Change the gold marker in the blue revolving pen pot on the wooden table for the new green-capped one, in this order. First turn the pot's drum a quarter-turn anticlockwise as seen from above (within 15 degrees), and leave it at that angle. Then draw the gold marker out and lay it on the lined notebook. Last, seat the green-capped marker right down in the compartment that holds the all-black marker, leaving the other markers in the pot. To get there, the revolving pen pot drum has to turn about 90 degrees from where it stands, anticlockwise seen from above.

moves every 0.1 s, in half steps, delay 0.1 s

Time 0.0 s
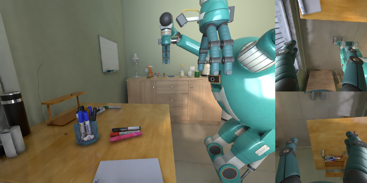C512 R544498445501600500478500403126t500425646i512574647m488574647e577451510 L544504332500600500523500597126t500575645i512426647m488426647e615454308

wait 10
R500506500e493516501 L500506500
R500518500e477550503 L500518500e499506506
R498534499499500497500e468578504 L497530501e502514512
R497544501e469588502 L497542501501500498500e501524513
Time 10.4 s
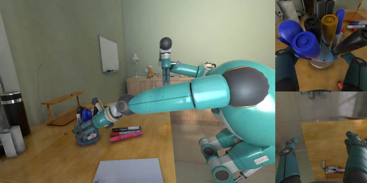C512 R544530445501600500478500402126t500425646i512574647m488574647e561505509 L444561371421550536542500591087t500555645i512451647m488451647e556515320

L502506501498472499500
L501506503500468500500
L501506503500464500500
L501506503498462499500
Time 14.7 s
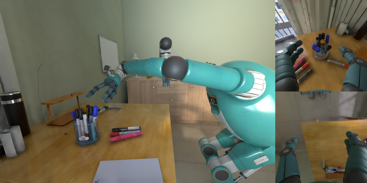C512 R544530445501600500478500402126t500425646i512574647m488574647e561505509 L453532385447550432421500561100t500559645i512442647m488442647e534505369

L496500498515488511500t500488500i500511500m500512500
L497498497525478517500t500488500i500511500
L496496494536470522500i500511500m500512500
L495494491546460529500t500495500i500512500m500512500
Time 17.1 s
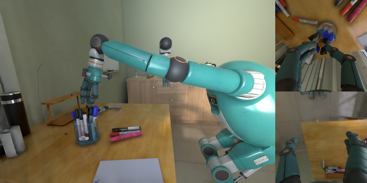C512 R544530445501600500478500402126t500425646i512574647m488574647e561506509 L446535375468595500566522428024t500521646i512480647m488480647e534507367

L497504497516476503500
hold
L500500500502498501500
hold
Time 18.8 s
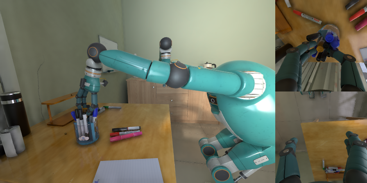C512 R544530445501600500478500402126t500425646i512574647m488574647e561505509 L443543374466594505575530441024t500521646i512480647m488480647e533512364

Lt500494500i500505500m500505500
L498500499
Lt500494500i500505500m500505500
L500500500t500494500i500505500m500505500
Lt500499500i500501500m500505500
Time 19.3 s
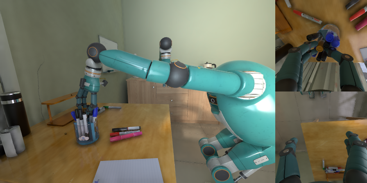C512 R544530445501600500478500402126t500425646i512574647m488574647e561505509 L443543374466594505575530441014t500516646i512484647m488485647e533511365

Lm500505500
Lt500497499i500503499m500501500
Lt500492497i500506498m500502498
Lt500489496i500508498m500504498
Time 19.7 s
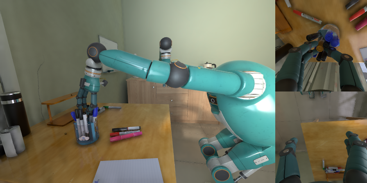C512 R544530445501600500478500402126t500425646i512574647m488574647e561505509 L443543374466594505575530441012t500515646i512484647m488488647e533511364

Li500508497
Lm500505498
hold
Li500509497
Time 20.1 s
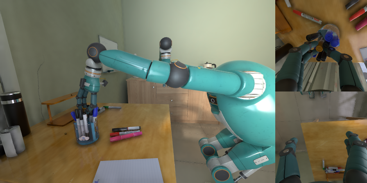C512 R544530445501600500478500402126t500425646i512574647m488574647e561505509 L443543374466594505575530441010t500513646i512485647m488488646e533511364

Lm500505498
hold
L502496501t500491496
L501492503t500490496m500506498
L504482502
L507468503i500510497
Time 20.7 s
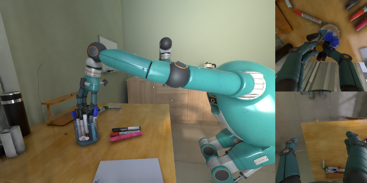C512 R544530445501600500478500402126t500425646i512574647m488574647e561505509 L443542374466594505575530441010t500513645i512485647m488488646e533511365

L514448502499498502500
L520430504500500504500
L524416504500500504500
L529408504500500504500
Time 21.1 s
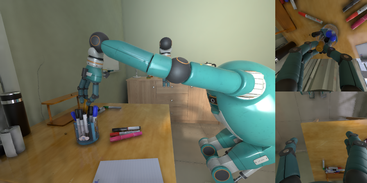C512 R544530445501600500478500402126t500425646i512574647m488574647e561505509 L446531374465593505575531441009t500513645i512485647m488488646e535506363

L530410502496506505500
L530422496489514506500
L530442491481524505500
L529464484470536504500
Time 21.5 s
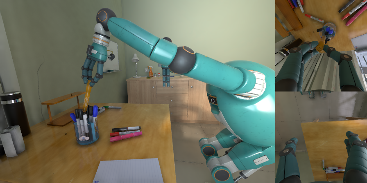C512 R544530445501600500478500402126t500425646i512574647m488574647e561505509 L452512375461592503570532436009t500513645i512485647m488488646e537498362

L528482480462548503500
L529498473456556501500
L527506473452558499500
L527510473451558496500
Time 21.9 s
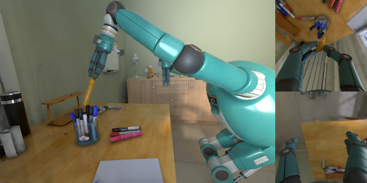C512 R544530445501600500478500402126t500425646i512574647m488574647e561506509 L459507370457590491543512410009t500513645i512485647m488488646e540499353

L527512473449558491500
L527514473450558489500
L527516473451558487500
L527520473451558483500
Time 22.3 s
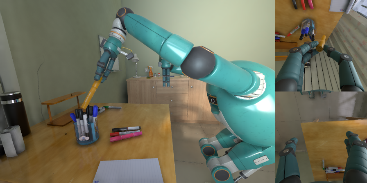C512 R544530445501600500478500402126t500425646i512574647m488574647e561506509 L464509363454586477501474403009t500513645i512485647m488488646e543501343

L527520473450556480500
L526522474450556478500
L527526473451554477500
L527528473452554475500
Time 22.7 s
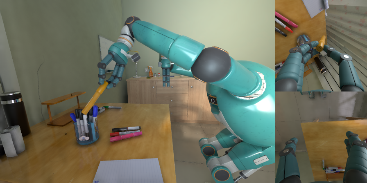C512 R544530445501600500478500402126t500425646i512574647m488574647e561506509 L471514357452580465457444429009t500513645i512485647m488488646e548503334

L525530474451554472500
L525532474452552470500
L526534474453552469500
L526536474453552467500
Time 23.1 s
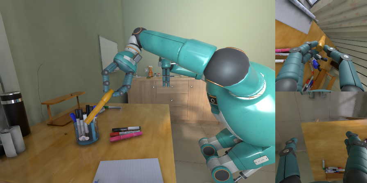C512 R544530445501600500478500402126t500425646i512574647m488574647e561506509 L476520351451575455426437477009t500513645i512485647m488488646e553505327

L525538472454550465500
L525540472455550463500
L525542474455550463500
L526544474454550460500
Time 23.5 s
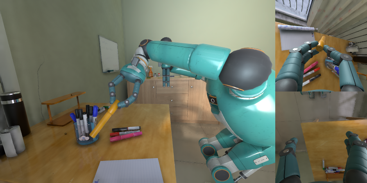C512 R544530445501600500478500402126t500425646i512574647m488574647e561506509 L482528345451570448413460528009t500513645i512485647m488488646e558506321

L527546473455548459500
L525548472457548458500i500511495m500505498
L524548475461544459500
L520542478465540465500
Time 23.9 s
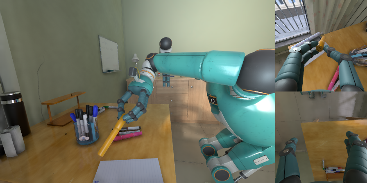C512 R544530445501600500478500402126t500425646i512574647m488574647e561506509 L488539339451566443425502566009t500513645i512485647m488488646e564508315

L516532483473532473500
L512522488480520480500
L507514494490510489500
Lt500489496
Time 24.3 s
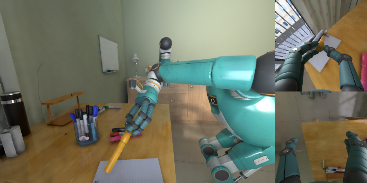C512 R544530445501600500478500402126t500425646i512574647m488574647e561506509 L491545335450563440445530578009t500513646i512485647m488488646e568508312

Li500511496m500506498
L500500500500500500500
hold
hold
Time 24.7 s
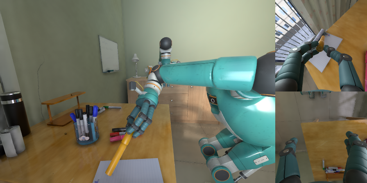C512 R544530445501600500478500402126t500425646i512574647m488574647e561506509 L492547335451563440448534578009t500513646i512485647m488489646e568508312

hold
L499510497500504500500
L499522497
L507532499498504499500
L515540500498504499500
